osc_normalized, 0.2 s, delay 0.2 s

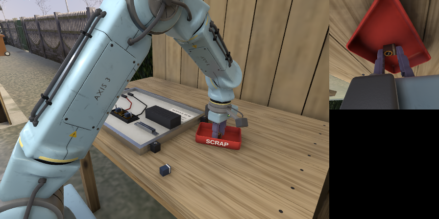R 566 -70 18, 0 0 -100, 99 -11 0, 25. Camera 66 -336 344, 64 65 -40, 71 -70 0

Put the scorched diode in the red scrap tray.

[0.000, 0.001, 0.003, 0.000, 0.000, 0.000, -0.01]
